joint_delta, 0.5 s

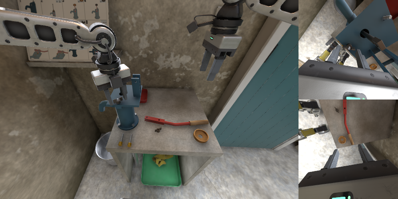R joints 109 37 -88 84 104 -105 139, 480 -184 319, 0 0 -100, 100 1 0, 60. L joints 120 36 -115 104 -68 79 -82, 427 141 225, 0 0 -100, 59 -81 0, 48. Torso joints 353. Base. Head 3 41. Camera 124 4 494, 75 4 -66, 5 -100 0

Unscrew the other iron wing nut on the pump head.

R500499500499500500500500 L498532500493492515454500 B500500500 E500499
